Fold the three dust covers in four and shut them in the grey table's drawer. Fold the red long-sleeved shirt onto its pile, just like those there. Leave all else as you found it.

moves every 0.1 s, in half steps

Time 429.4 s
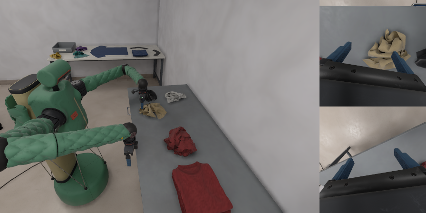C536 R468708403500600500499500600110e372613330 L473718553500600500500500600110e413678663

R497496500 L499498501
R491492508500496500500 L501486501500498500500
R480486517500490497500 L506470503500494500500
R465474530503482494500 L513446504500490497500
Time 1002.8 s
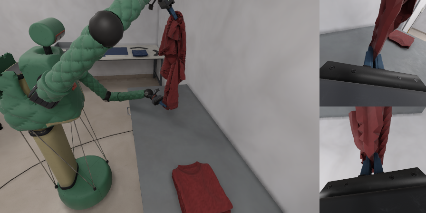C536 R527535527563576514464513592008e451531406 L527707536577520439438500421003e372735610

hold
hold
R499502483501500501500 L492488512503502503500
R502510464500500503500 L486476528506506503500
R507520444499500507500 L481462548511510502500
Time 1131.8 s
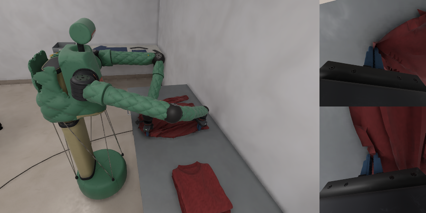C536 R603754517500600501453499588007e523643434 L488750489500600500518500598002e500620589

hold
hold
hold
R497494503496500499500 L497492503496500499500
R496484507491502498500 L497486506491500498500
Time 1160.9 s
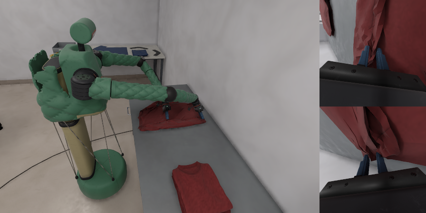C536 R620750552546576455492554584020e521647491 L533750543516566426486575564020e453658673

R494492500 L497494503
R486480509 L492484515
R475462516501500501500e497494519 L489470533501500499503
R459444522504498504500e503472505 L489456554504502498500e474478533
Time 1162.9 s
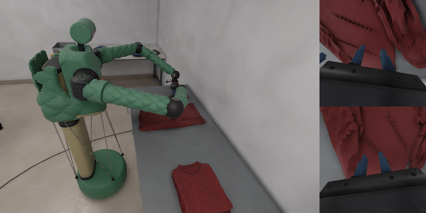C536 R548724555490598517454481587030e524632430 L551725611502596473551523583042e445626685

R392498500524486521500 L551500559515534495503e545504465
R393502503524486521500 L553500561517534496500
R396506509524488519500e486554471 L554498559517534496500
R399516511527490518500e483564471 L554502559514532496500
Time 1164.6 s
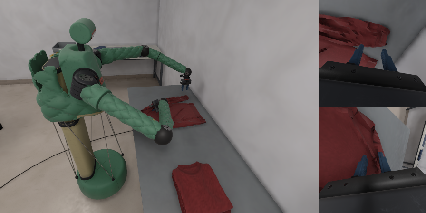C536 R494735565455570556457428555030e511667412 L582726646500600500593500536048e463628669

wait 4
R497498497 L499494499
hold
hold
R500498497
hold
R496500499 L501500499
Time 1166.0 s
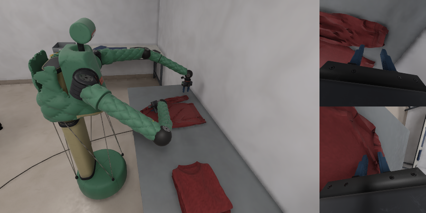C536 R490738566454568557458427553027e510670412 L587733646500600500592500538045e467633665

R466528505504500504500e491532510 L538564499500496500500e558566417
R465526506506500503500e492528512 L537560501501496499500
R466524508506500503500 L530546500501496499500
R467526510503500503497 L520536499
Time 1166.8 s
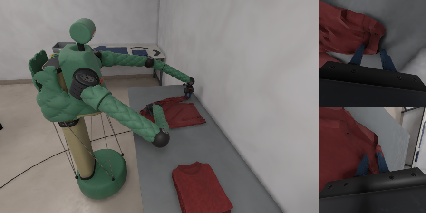C536 R480749571452565559460424551024e508679417 L595754647500600500591500541045e476649649

R492504506 L497508497
hold
L497498497500500500497
hold
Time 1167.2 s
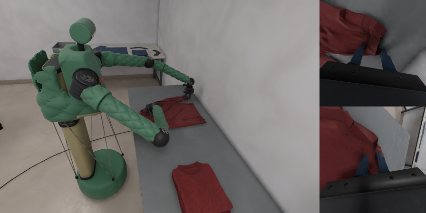C536 R479749572452565559460424551024e508679418 L595755647500600500591500541045e477650648

hold
hold
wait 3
R495498503 L496496496501500499495
R488498511 L491496495501500499490
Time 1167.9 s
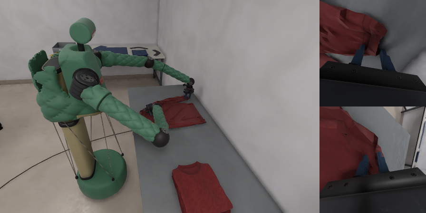C536 R479750572452565559460424551024e508679418 L595755647500600500591500541042e477650648

R481498518 L490498493
R477498523 L490498496500500500490
R477498525 L490498496
R477498525e505510531 L490498496501500499494
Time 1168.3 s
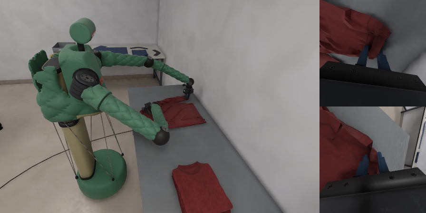C536 R475750577452565559460424551024e509681423 L594755646500600500591500541019e476649650

R481498521e504508528 L490498496
R484496515501500499494e503506521 L490498496500500500494
R491496508 L490498493
R496496502500500500488 L490498493500500500496
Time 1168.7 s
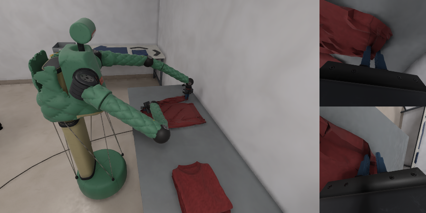C536 R472750580452565560459424550012e510681427 L592755645500600500591500541008e474648651

L488498495
R498498496500500500496 L490498496500500500495
R497498497 L491498495
R499498499500500500497 L493498496
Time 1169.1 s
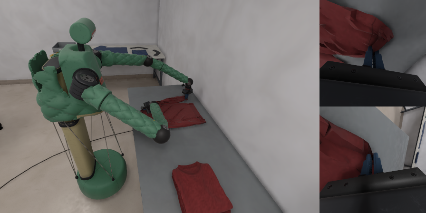C536 R472750580452565559460424551002e510681427 L591755645500600500591500541004e473648653

hold
R499498499500500500506
R497496497500500500495
hold
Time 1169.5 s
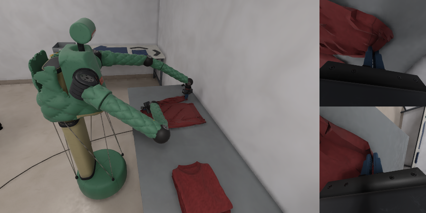C536 R472750580452565559460424551002e510681427 L591755645500600499591500541004e473648653

hold
hold
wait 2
R496496499497498495500 L491484498501504499500e512500484
R493494499491498489500 L486466495501508499500e504490498
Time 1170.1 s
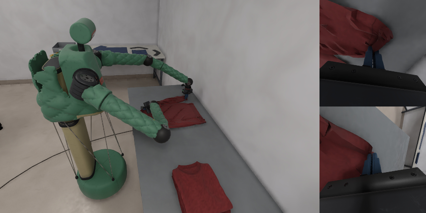C536 R472749580453567558458425551002e510680427 L590753645501600500592499539004e473647654

R490490499482498484500 L478440494500514500500e498476511
R490488499476498479500 L473428492499518501500e494472516
R487486499473498476500 L471418490500520500500
R489488498473498476500 L470420489501522501500
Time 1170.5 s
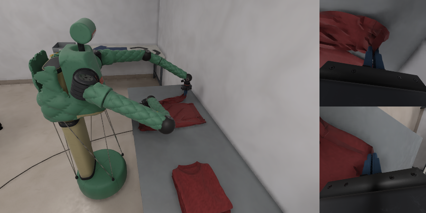C536 R470748580463581546448441562002e517670436 L585740643501600500596499528004e468637663

R490490496473496476500e527448569 L472420489501522501500
R491492495473496476500e524448572 L474420490500520500500
R491492498473498476500e520452577 L474422487499520501500
R489496498473498476500e514462580 L474420487499520501500
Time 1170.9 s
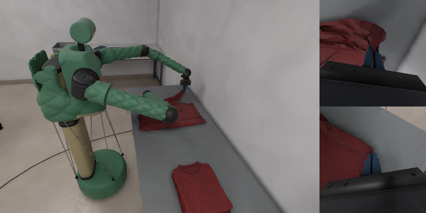C536 R469747580477593529439463570002e522659450 L580724641500600500599500513004e463627670

R490498499473500476500e512462583 L478420483500522500500
R490500499472500478500 L481420483500524500500
R490500499472500478500 L482420478501526501500
R490502499473500479500 L483422480501526501500e505470494
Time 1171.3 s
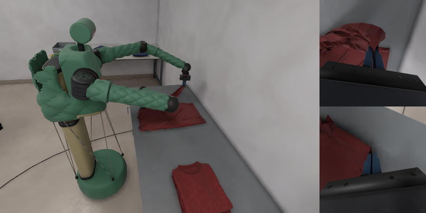C536 R467747580492599510434487574002e524651467 L576709638500600500600500496004e459619674

R491502498478500483500 L485422478500526500500e505470494
R494500497484500485500 L487420475500526500500e507474493
R497498497491500492500 L489428474500526500500e507486493
L496436475500524500500e512484487
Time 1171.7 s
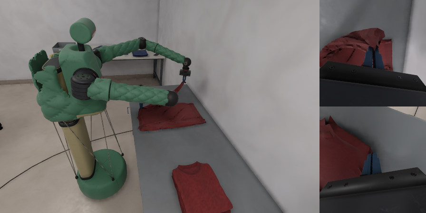C536 R467747581500600500434500575002e523648478 L574694634501600500598499478004e456611675

L504456471500520500500
L517476466501514501500
L530502463
L542522459500502500500
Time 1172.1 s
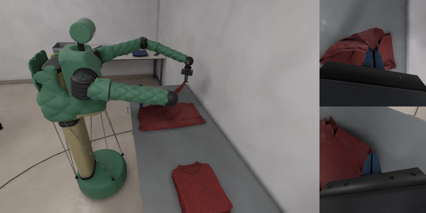C536 R467747581500600500434500575002e523648478 L579691627500600500595500470004e460610671

L547534459
L549536460
L541530467e555532439
L528520474
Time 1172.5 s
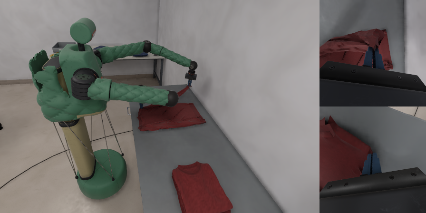C536 R467748581500600500434500575002e523648478 L588699621500600500595500470004e469615662

L513508485
L501500493
hold
hold
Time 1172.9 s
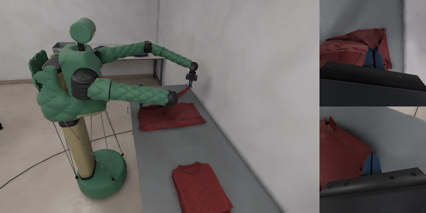C536 R466747581500600500434500575002e523648478 L589700619500600500595500470004e471615660

hold
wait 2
R497498497
hold
hold
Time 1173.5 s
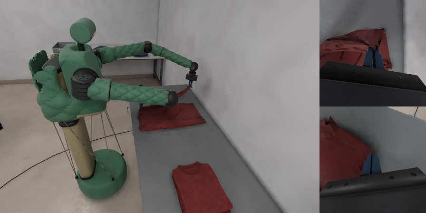C536 R466748581500600500434500575002e523648478 L589700619500600500595500470004e471615660

hold
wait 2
R499498499 L507506490
R497500500500502500500 L515516481500498500500
R497500500 L524532468500494500500
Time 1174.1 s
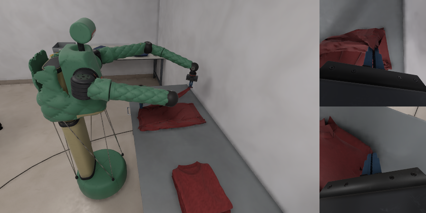C536 R466748581500600500434500575002e523648478 L591702618500600500596500470004e473617658

R497500500500504500500 L529540462500492500500
R496500502 L532544459501490499500
R496502502500504500500 L532544459501490499500e546546428
R496502504 L529548459501492499500e545550425
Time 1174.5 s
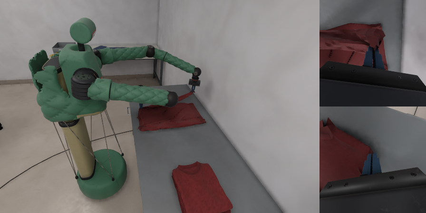C536 R466748581500600500436500577002e523649479 L597710611500600500597500476004e480623648

R497500503500504500500 L525546460501492499500e541550427
R496500502 L520552459500492500500e537554426
L518552459500492500500
L515552460501492499500
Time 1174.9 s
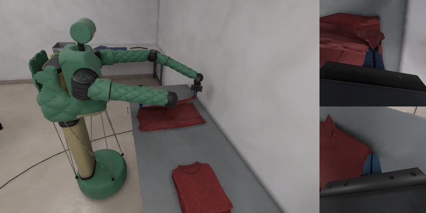C536 R466749582500600500438500578002e522650480 L602721603500600500598500482004e485630638

L512554460501492499500
L512554457501492499500
L509556460500492500500
L508556461500492497500e524558425
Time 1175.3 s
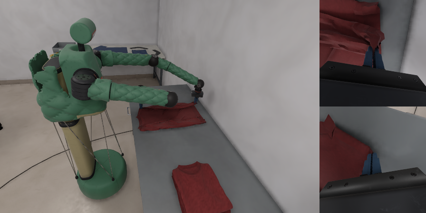C536 R466749582500600500438500578002e522650480 L606734594500600500599500488004e489639629

L505560461500494497500e520556424
L504558463501494499500
L499556462500494500500
L497546470500494500500
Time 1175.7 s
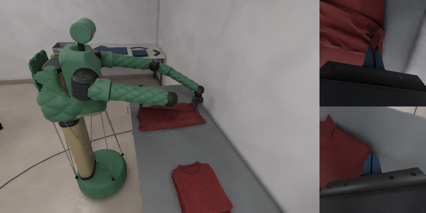C536 R466749582500600500438500578002e522650480 L607746588500600500600500492004e491646619

L497532479
L499512489501498499500
L498502493501498499500
hold
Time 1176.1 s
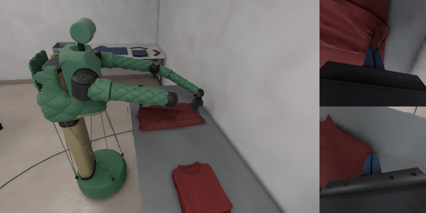C536 R466749582500600500438500578002e522650480 L607752584500600500600500495004e491650616

L496496499
hold
L494496492
L492496485
L490496481500500500500
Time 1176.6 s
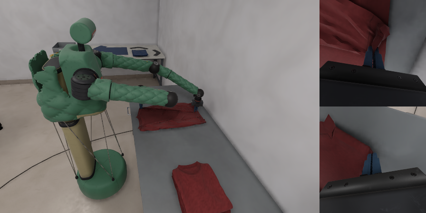C536 R466749582500600500438500578002e522650480 L606752583500600500600500495004e491650616

L492496482500500500511
hold
L495496493
hold
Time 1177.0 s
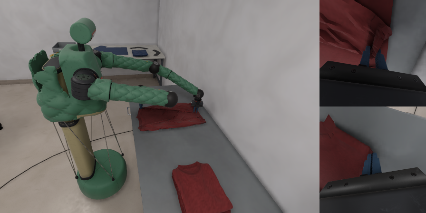C536 R466749582500600500438500578002e522650480 L606752581500600500600500495015e491650616

hold
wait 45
L497496500500500500515
hold
L497496497
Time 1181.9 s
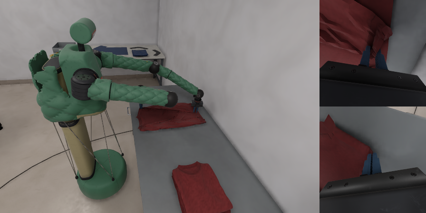C536 R466749582500600500438500578002e522650480 L606753581500600500600500495018e491650616

hold
L497492497
L499480501
L499464504500500500506
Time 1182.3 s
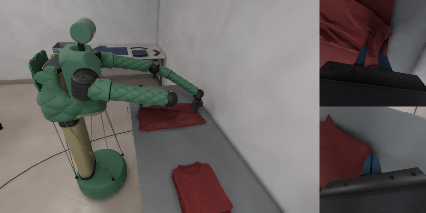C536 R466749582500600500438500578002e522650480 L606752581500600500600500495030e491649617

L499448507500496500500e510488482
L498442511500490500500e508482488
L497452519501478499500e508490491
L493470523500468500500
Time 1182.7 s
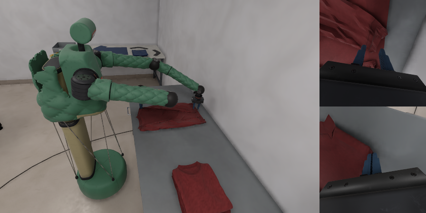C536 R466749582500600500438500578002e522650480 L606742584500600500600500503036e491642621

R499498499 L491480525500464500500
L490482526500462500500
L490482529500462500500
L489482528500462500503
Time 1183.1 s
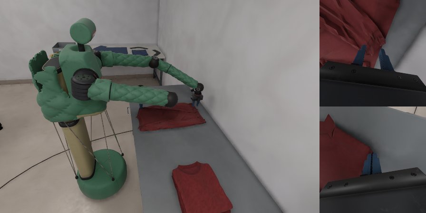C536 R466749582500600500438500578002e522650480 L605739590500600500596500529036e489640627

L490480526500462500500e505504491
L490482526500462500500
L490482523500462500500
L489484525500462500500
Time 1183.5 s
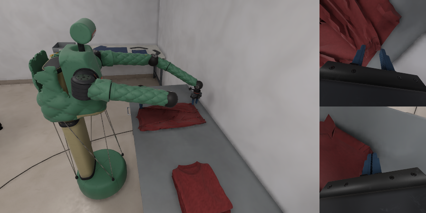C536 R466749582500600500438500578002e522650480 L603736595500600500584500554039e488637632

L490484526500464500500
L492486527500462500500
L490488526500462500500e507512490
L490490526500462500500e504506490
